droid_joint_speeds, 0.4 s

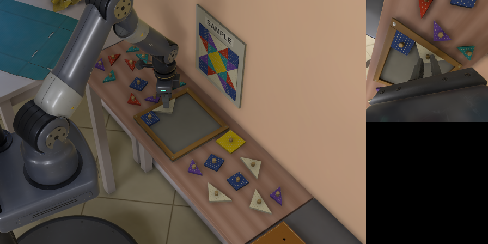R joints -21 52 91 0 37 51, 479 164 44, 1 0 -100, 49 87 0, 19. Torso joints 532. Base. Camera -40 -1082 1496, 28 59 -76, 90 -43 -1

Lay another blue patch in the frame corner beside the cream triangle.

[0.34, -0.11, 0.07, 0.01, 0.04, -0.93, 0.76, 0.000, 0.000, 0.000, 0.000]
